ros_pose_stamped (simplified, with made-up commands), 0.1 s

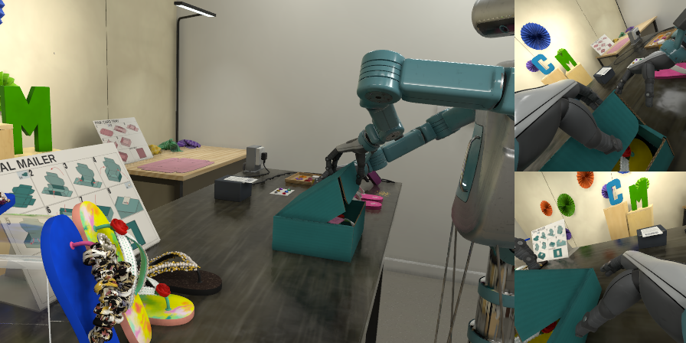R 505 -179 1012, 4 86 -51, 100 -4 1, 96, tips 13 -12 123, 21 105 124, 4 106 125. L 449 -70 1083, 13 -23 -96, -92 33 -21, 73, tips 17 -2 125, 21 -90 126, 4 -89 125. Base. Camera 238 1280 1337, 34 -92 -19, -94 -35 4
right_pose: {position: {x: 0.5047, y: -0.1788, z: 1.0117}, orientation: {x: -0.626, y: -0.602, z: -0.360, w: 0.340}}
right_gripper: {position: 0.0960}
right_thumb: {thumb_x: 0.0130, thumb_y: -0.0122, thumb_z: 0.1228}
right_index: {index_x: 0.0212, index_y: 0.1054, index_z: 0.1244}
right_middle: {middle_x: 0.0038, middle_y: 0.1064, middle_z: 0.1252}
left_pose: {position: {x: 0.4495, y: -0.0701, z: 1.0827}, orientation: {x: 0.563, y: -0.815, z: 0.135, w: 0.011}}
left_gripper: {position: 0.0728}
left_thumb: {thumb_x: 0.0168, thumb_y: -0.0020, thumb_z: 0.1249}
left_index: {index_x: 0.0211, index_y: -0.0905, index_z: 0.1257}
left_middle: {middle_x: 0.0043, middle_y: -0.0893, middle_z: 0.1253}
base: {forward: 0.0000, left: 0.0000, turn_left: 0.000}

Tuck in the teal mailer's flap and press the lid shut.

right_pose: {position: {x: 0.5279, y: -0.1797, z: 1.0091}, orientation: {x: -0.599, y: -0.662, z: -0.305, w: 0.331}}
right_thumb: {thumb_x: 0.0156, thumb_y: -0.0119, thumb_z: 0.1235}
right_index: {index_x: 0.0211, index_y: 0.1056, index_z: 0.1245}
right_middle: {middle_x: 0.0038, middle_y: 0.1065, middle_z: 0.1252}
left_pose: {position: {x: 0.4499, y: -0.0696, z: 1.0813}, orientation: {x: 0.562, y: -0.816, z: 0.135, w: 0.011}}
left_gripper: {position: 0.0583}
left_thumb: {thumb_x: 0.0161, thumb_y: -0.0068, thumb_z: 0.1252}
left_index: {index_x: 0.0210, index_y: -0.0864, index_z: 0.1257}
left_middle: {middle_x: 0.0043, middle_y: -0.0882, middle_z: 0.1253}
